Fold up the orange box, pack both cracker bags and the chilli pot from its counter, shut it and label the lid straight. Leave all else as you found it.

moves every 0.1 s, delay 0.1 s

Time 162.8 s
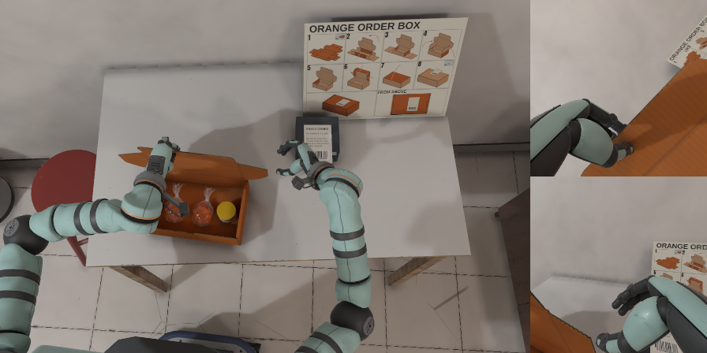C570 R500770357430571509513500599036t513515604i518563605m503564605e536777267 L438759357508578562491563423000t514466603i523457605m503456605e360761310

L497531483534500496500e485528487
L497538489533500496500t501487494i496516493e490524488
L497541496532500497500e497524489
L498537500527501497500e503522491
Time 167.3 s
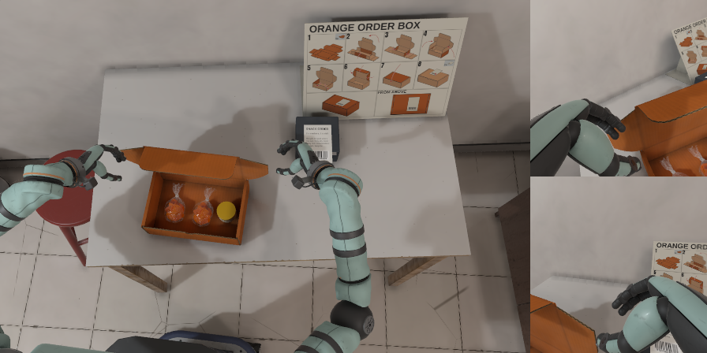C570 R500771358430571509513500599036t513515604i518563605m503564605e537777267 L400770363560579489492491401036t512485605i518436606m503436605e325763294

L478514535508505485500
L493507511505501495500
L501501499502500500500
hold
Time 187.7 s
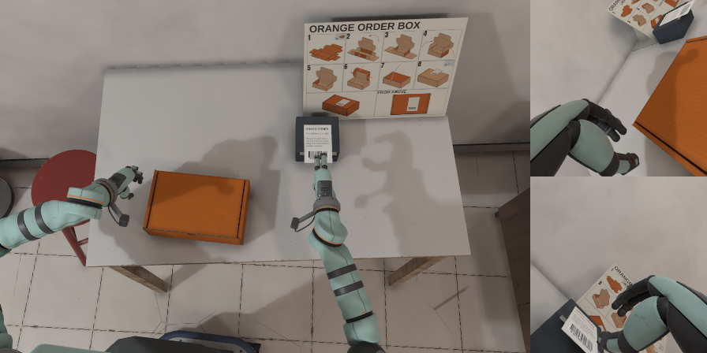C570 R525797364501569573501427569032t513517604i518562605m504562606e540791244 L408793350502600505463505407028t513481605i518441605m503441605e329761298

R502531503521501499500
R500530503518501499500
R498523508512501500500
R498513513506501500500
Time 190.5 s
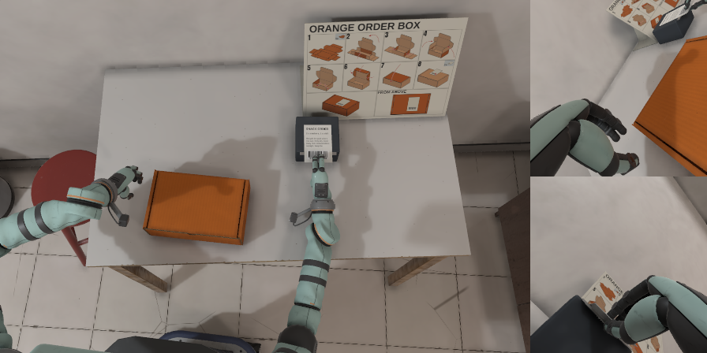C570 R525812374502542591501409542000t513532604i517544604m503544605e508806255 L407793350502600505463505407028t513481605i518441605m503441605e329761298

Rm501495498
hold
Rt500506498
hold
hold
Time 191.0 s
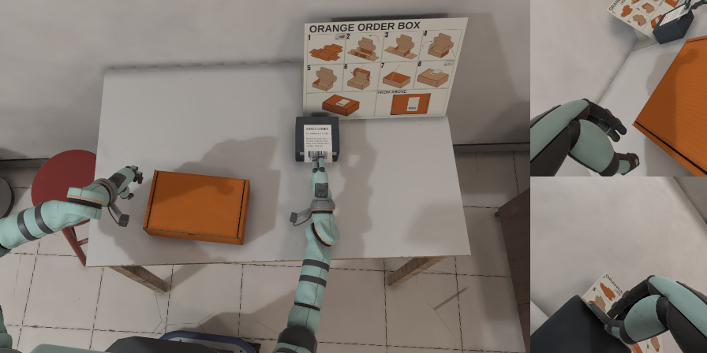C570 R525812374502542591501409542000t513532604i518543605m504543605e508806255 L407793350502600505463505407028t513481605i518441605m503441605e329761298

R501498499
hold
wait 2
R501488498
R501477498
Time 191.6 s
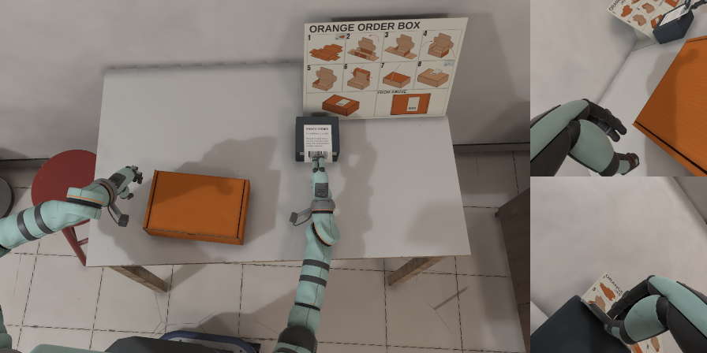C570 R525812374502542591501409542000t513533604i518543605m504543605e509806255 L407793350502600505463505407028t513481605i518441605m503441605e329761298

R500469495
R499464492
R497460489
R493459487
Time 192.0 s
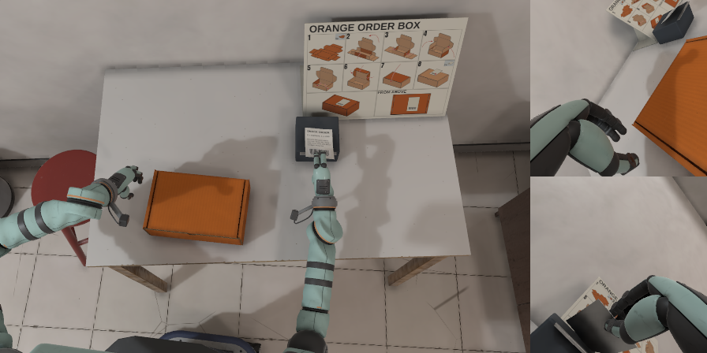C570 R525798372502542591501409542000t513533604i518543605m504542605e518804250 L408793350502600505463505407028t513481605i518441605m503441605e329761298

R480465486500500499500
R466474484500500498500
R455479482500500498500
R448482481501500497500e489508495
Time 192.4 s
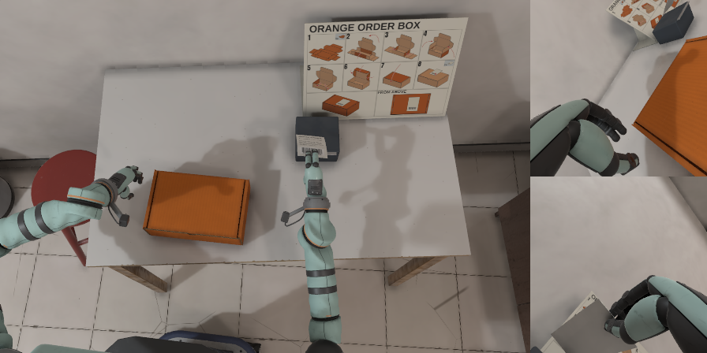C570 R514785366503543590500410543000t513533604i518543605m504542605e522804245 L408793350502600504463505407028t513481605i518441605m503441605e329761298

R446486479501501497500i499496499
R446489479500500498500
R445493479500500497500
R445496479500500497500e467513497
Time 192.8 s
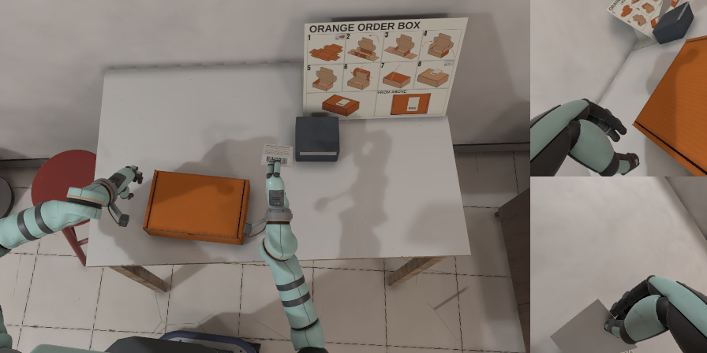C570 R490780357506543590497410543000t513533604i517543605m504542605e512810243 L407793350502600505463505407028t513481605i518441605m503441605e329761298

R445499479500500497500e466512496
R445503480500500497500e473507498
R446507480500500498500e485502503
R446510479500500498500e493499508
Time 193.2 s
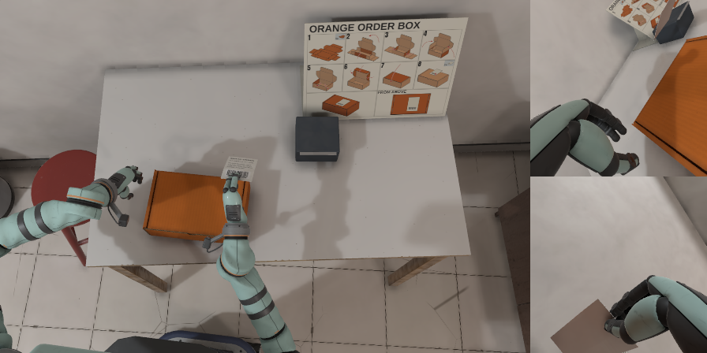C570 R466781349509542590493410543000t513533604i517543605m504542605e500813242 L407793350502600505463505407028t513481605i518441605m503441605e329761298

R447514480500500498500e494497512
R452515482500500498500e487499508
R472510488e488500502
R491502495
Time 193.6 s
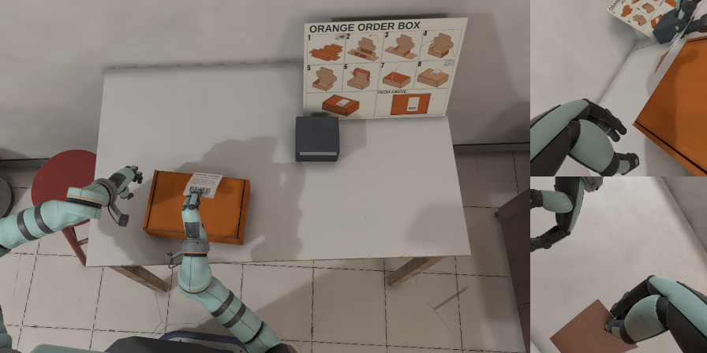C570 R444787340511542590491410543000t513533604i517543605m504542605e496813245 L407793350502600504463505407028t513481605i518441605m503441605e329761298

R500499499
hold
hold
hold
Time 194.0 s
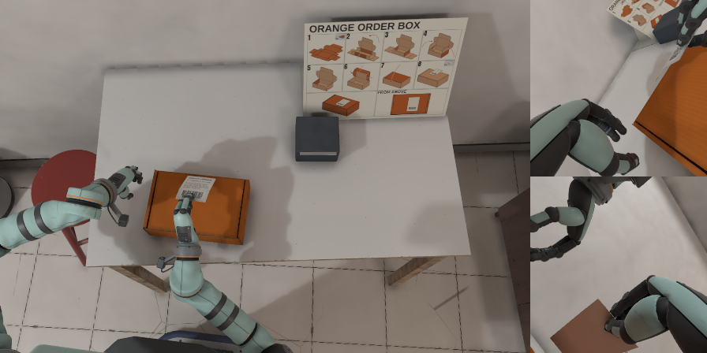C570 R444787340510542590490410543000t513533604i517543605m504542605e496813245 L407793350502600505463505407028t513481605i518441605m503441605e329761298

hold
R501499499
hold
hold
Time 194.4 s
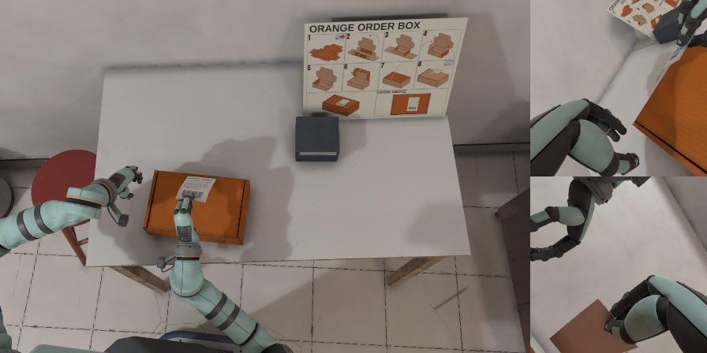C570 R444788341510542590490410543000t513533604i517543605m504542605e496813245 L407793350502600505463505407028t513481605i518441605m503441605e329761298

hold
R501504499500498502500
R500511499500497504500
R500514495
R500516491
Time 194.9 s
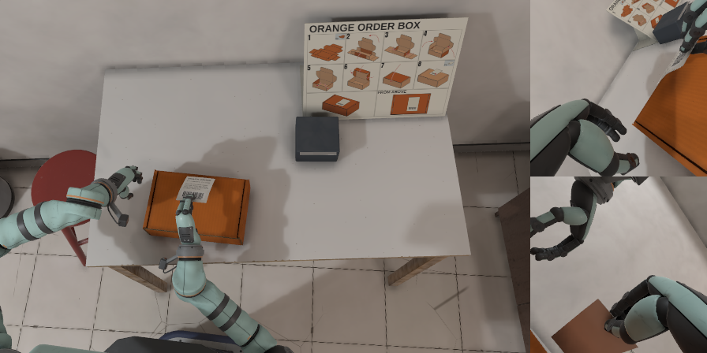C570 R443792340506543590492410543000t513533604i517543605m504542605e497813242 L407793350502600505463505407028t513481605i518441605m503441605e329761298

R499517488t499505499i500496497m499498499
R499517487
R499517488
R499518491e504501494
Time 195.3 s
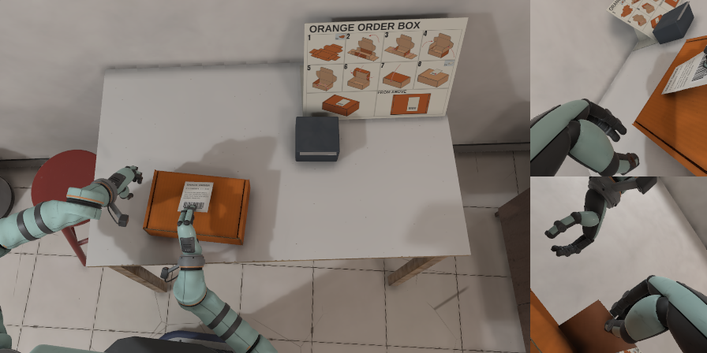C570 R443800335507542590492410543000t512533604i518543604m503542605e497815237 L407793350502600505463505407028t513481605i518441605m503441605e329761298

R500517494e504501497
R501514497
hold
R500501499
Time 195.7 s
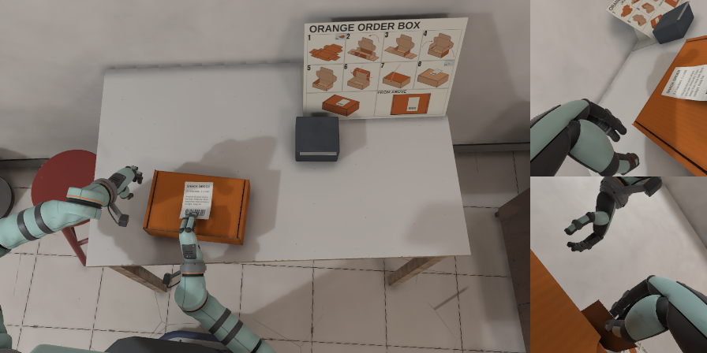C570 R443806334507542590492410543000t512533604i518543604m503542605e498815235 L407793350502600505463505407028t513481605i518441605m503441605e329761298

hold
hold
L514508498497509495500
L528518497494519490500
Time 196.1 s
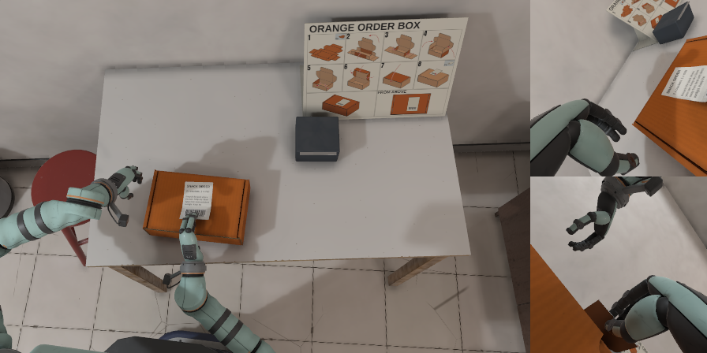C570 R443806334507543590492410543000t512533604i518543604m503542605e498815235 L410795350505600502458504409028t513481605i518441605m503441605e330762298

L532521498493522488500
L531521498493520488500
R501498499 L524520498495514491500
L515520498498508494500
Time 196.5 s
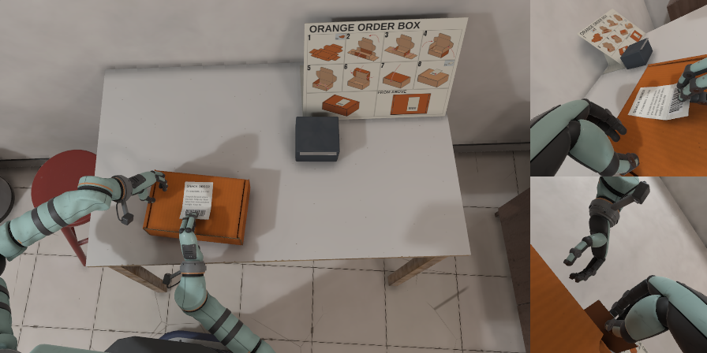C570 R443807334507543590492410543000t512533604i518543604m503542605e498815235 L423805349519597489435504424028t513481605i518441605m503441605e336770298

L507516498
R500497499 L502510499
R500493501
R501488502 L500503498
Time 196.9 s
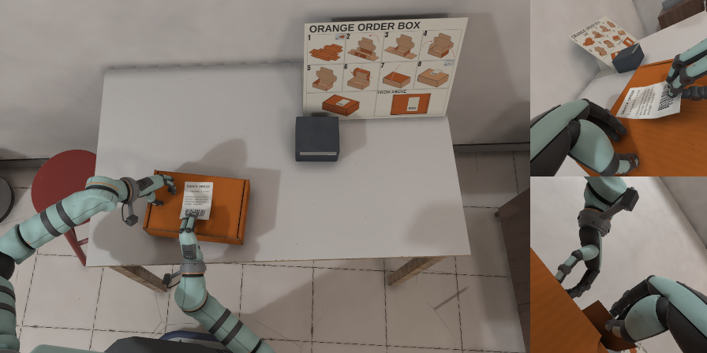C570 R443805334507542590492410543000t512533604i518543604m503542605e498815236 L424809349522597489433506426027t513481604i518441605m503441604e337773297

R501487503
R501487503i500497499m501497498
R501487503
R501488503
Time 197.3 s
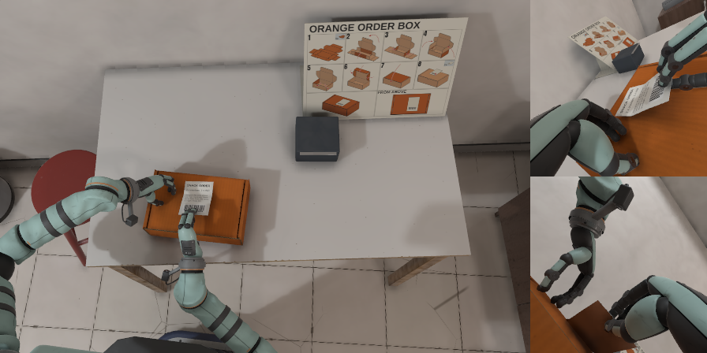C570 R443800336507543590492410543000t512533604i518543604m504542605e498815237 L424809349522597489433506426027t513481604i518441605m503441604e337773297

R501489504 Lm500499502
R501489505
R501489505
R501488505
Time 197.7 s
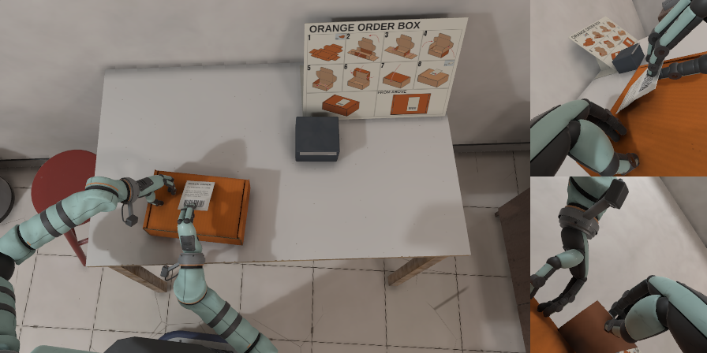C570 R443796338507543590492410543000t512533604i518543604m504542605e497814240 L424809349522597489433507426027t513481604i518441605m504441605e337773297

R501487506
R501486507
R501491504 Lm500498502
Lt499500500
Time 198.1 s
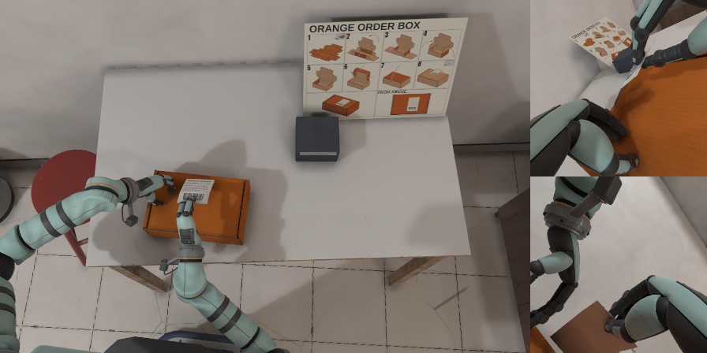C570 R444792340507543590492410543000t512533604i518543604m504542605e496814243 L424809349522597489433507426027t513481604i518441605m504441605e337773297

R500498499501500500500
hold
hold
R499501498500502502500 Lm500497502
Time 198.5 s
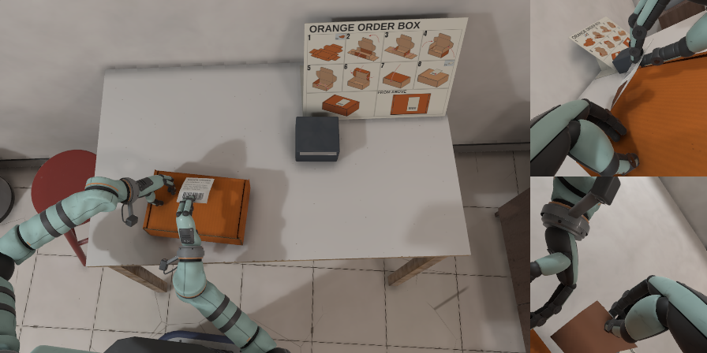C570 R443791340506542591492410542000t512533604i518543604m504542605e496814243 L424809349522597489434507426027t513481604i518441605m504441605e337773297

R498503496500505504500
R498507494500504503500
R498510493500502501500t500506498m500497499e498501494
R499512492e502501494
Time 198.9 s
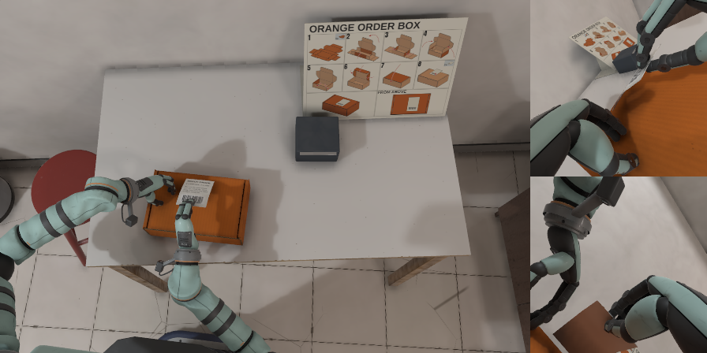C570 R442795338509542590498410543000t512533604i518543604m504542605e493815240 L424809349522597489434507426027t513481604i518441605m504441605e337773297

R500512492e502502493 Lm499497503
R500507495e501502496
hold
hold
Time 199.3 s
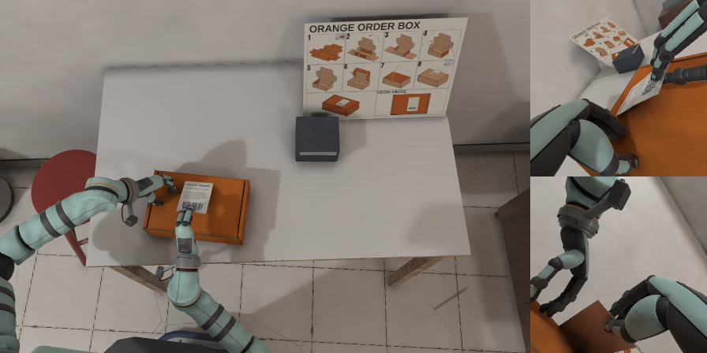C570 R442798336510542590498410543000t512533604i518543604m503542605e493815238 L424809349522597489433507426027t512481604i518441605m503441606e337773297

R501499500
Lt501500500m500496502
R499500499500502500500
R497501498500504500500
R497506496500503501500
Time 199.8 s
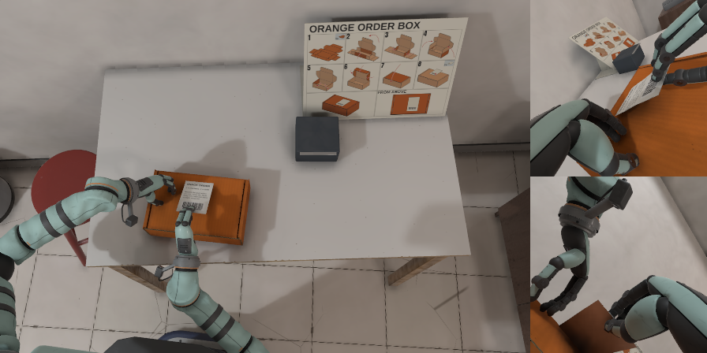C570 R442799336512542590499410543000t512533604i518543604m503542605e491816237 L424809349522597489434507426027t513481604i518441605m503441605e337773297

R499510495
R500507496 Lm500496502
hold
Lm499495502
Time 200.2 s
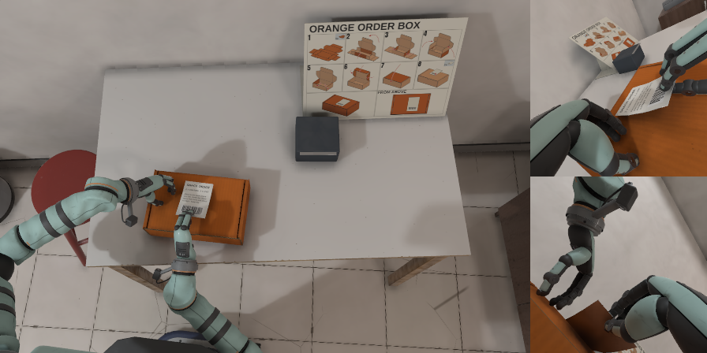C570 R441802334513542590500409543000t512533604i518543604m503542605e491816235 L424809349522597489434507426027t513481604i518441605m504441605e337773297

hold
hold
R501502499
R502507498500499500500 Lm500495502
R501509498
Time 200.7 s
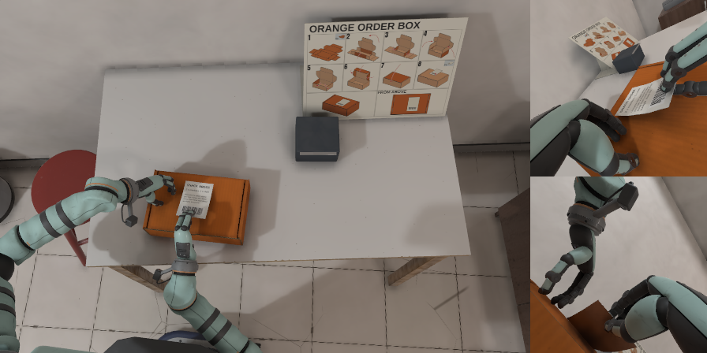C570 R441804334512542590500410543000t512533604i518543604m503542605e491816235 L424809349522597489433507426027t513481604i518441605m503441605e337773297

R501507499
R501504499
hold
hold
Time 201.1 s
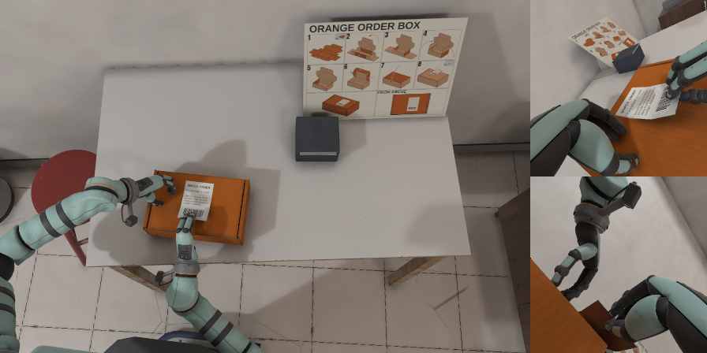C570 R441806334512542590500410543000t512533604i518543604m503542605e492816234 L424809349522597489434507426027t513481604i518441605m504441605e337773297

Rt501507498i499498500m500496498
Rt501510497i499496499m501495498 L501502499
Rt502519491i499489495m501492495 L502495499499499502500
Rt504529484i499482490m501488493 L506487499500496503500
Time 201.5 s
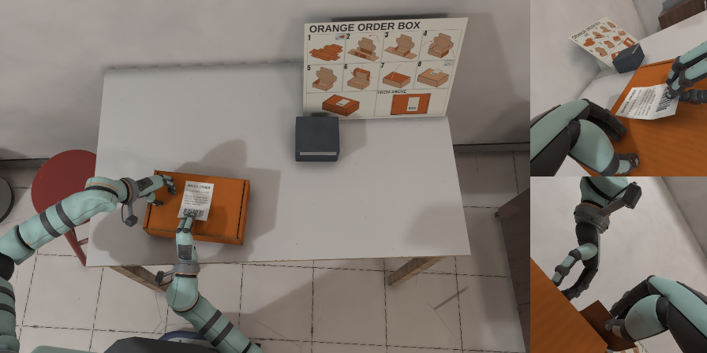C570 R441806334512542590500410543000t512534604i517543605m504542605e492816234 L424809349521597489434506425029t513481604i518441605m503438606e337773297

Rt504529483 L518486500503489507500m500499500
Ri498482490 L530490501506482511500m500503499
Rm500488493 L536493501508479512500m500504498
L535496501508480511500
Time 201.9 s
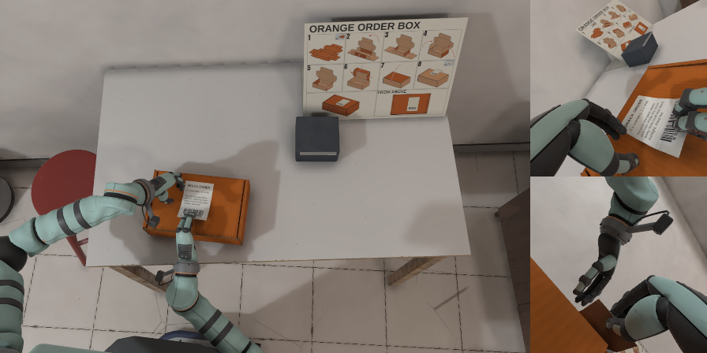C570 R442806334512542590500410543000t513535603i517542604m504542605e492816234 L435805350509600499452504412028t513481604i518441605m503439606e350770304

L530502500505487507500
L522509498502495503500
L512511498501499501500
L503510498
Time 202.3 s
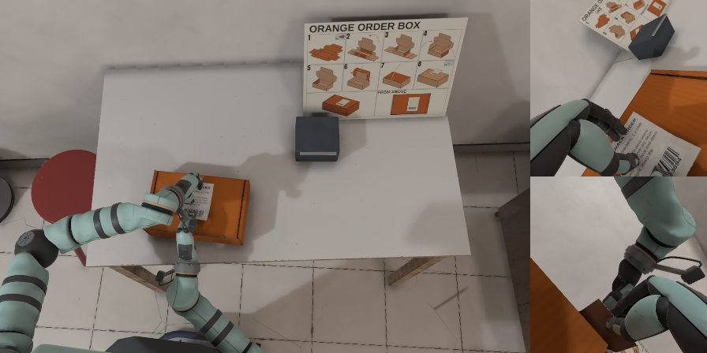C570 R442806334512542590500410543000t513535603i517542604m504542605e492816234 L445808350502600505463505407028t513481604i518441605m503440605e363772306

L500509498
Rt502522489i499486493m500490494 L499511499
Rt501508497i500495498m500497498
R500495498t500499500i500501500m500501500 Lt500500501
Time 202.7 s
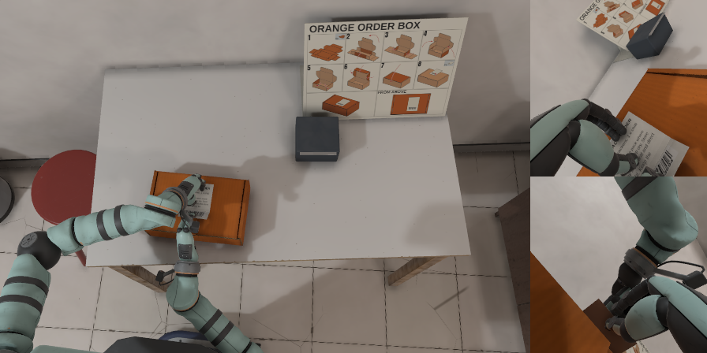C570 R442807334512542590500410543000t513534604i517542604m503542605e492816235 L445809350502600504462505407027t513480604i518440605m503440605e363772305

R500495498t500499500i500501500 Lt500499500i500502499m500501500
R500495498t500500499i500502500m500502500 Lt500495500i500505499m500502500
Rt500500499i500503500m501503500 Lt501491498i500508498m500504499
R500496499t500498499i500507500m501508500 L500509500
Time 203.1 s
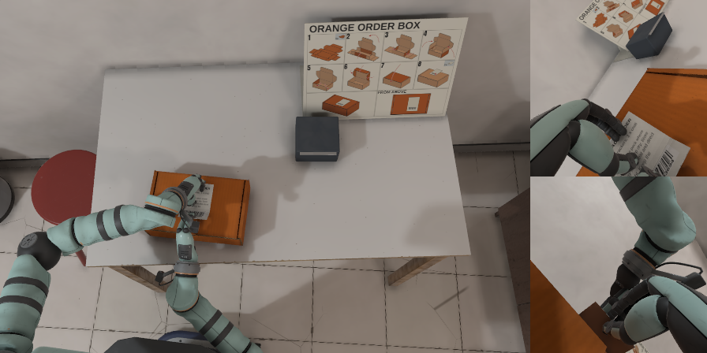C570 R442805334512542590500410543003t513529605i517544604m504544605e492816234 L445809350502600504462505407024t513480604i518445604m503442605e363772305

R499496496t500494499i500510501m500511500 Lt501492499i500502500
R499497494t500494499 Lt500502501i500493502m500497501
R500498493t500497499m499506500
R499497492i500503500 Lt500502502
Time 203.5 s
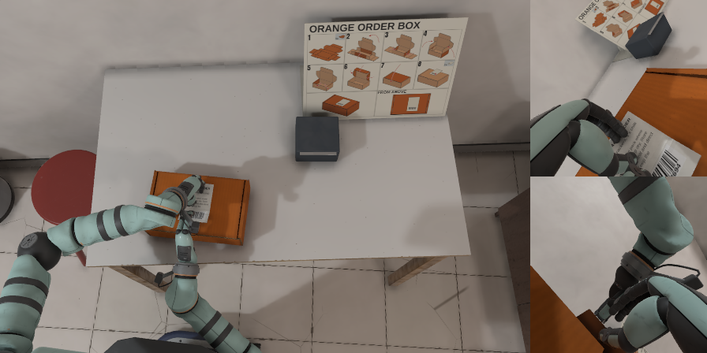C570 R441805332512542590500409543022t514519605i517554605m504554605e492816233 L445809350502600504462504407024t512480604i518444605m503442605e364772305

R499496490t499502499 Li500495501
R498496489t499503499 Lt501501501
R498496487t498504499 Lt501500501
R499497487t499504500 Lt500498501
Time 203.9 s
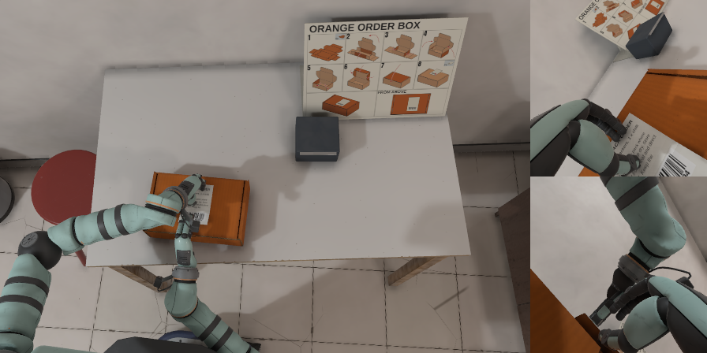C570 R441804328512542590500409542022t513521604i517555605m504555605e492817230 L445809350502600504462504407030t513482605i518439606m503441605e364772306

R499498489 L499510500t500499501
R499498489 Li500501500
R499499493
Lt500499500
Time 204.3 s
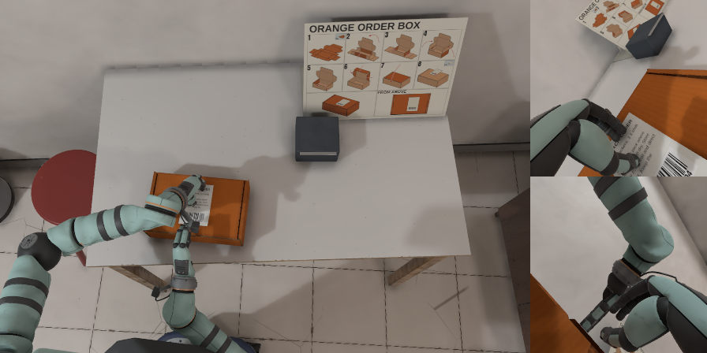C570 R440804323512542590500409543019t512523604i517555605m504555605e492817227 L445809350502600504462504407028t513481605i518440606m503440605e364772306

hold
hold
hold
hold
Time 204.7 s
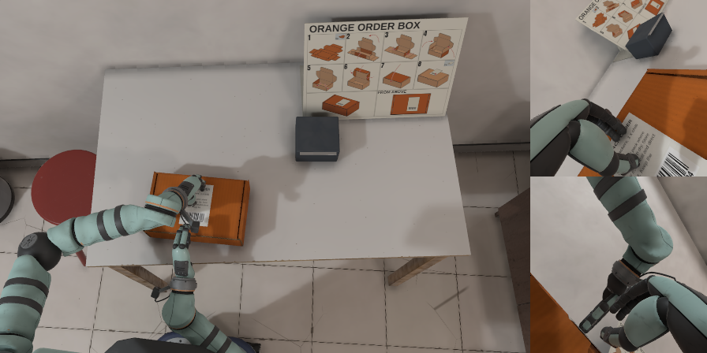C570 R440804323512542590500409542019t512523604i517555605m504555605e492817227 L445809350502600504462504407029t513482605i518440606m503440605e364772306

R500500502
Lt500498500i500500499
hold
hold
hold
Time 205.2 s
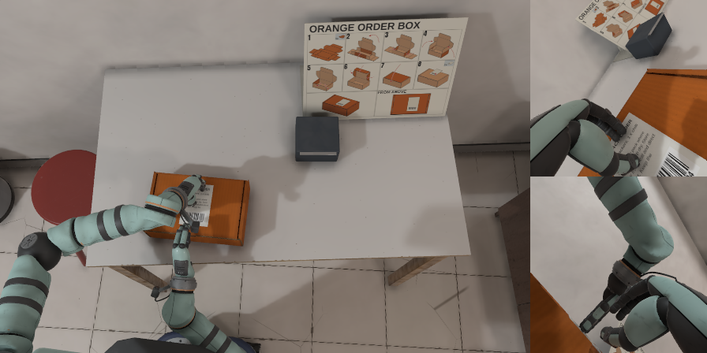C570 R440804324512542590500409542019t512523604i517555605m504555605e492817227 L445809350502600504462504407028t513481605i518440605m503440605e364772306

R512498487500500502500e513500489 L500500498501499500500
R524496474500500503500e525499476 L501492494501498500500
R532493474501500503500 L501490484t500499500
R537491481501500503500t500496500i500503500m500504500 L498492474t500501500
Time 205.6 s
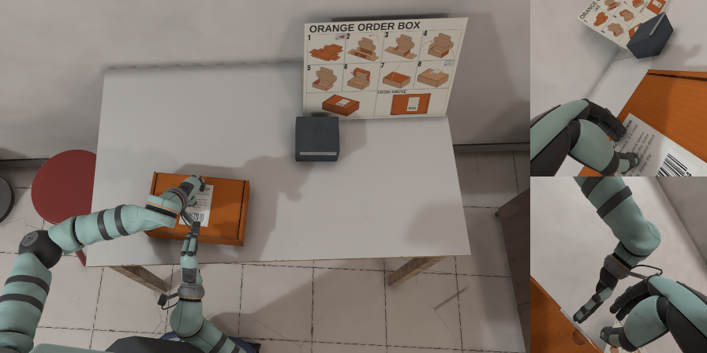C570 R449803317510543590503410542019t512523604i517555605m504555605e500817219 L445807347502600504464504407027t513480605i518440605m503440605e363772305

R544491492t500491500i500509500m500509500 L497498474
R550490501t501486500i500514500m500514500e539488492 L498503481
R553490506t501483500i500517500m500517500e540485495 L499508491
R553490507t500483500i500516500m500516500e538482494 L500511498
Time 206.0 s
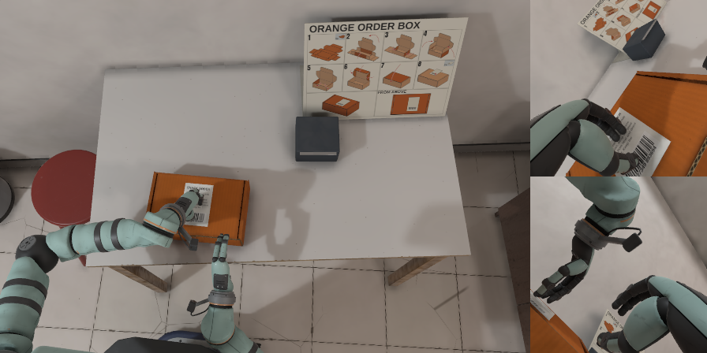C570 R473798316509543590504410542051t513508605i518571605m504571605e517812214 L444809339502600505464505407028t513481605i518440605m503440605e361775304

R553490507e537480493 L500508499
R549490505e533480493
R530494503 L499506500
R509497502
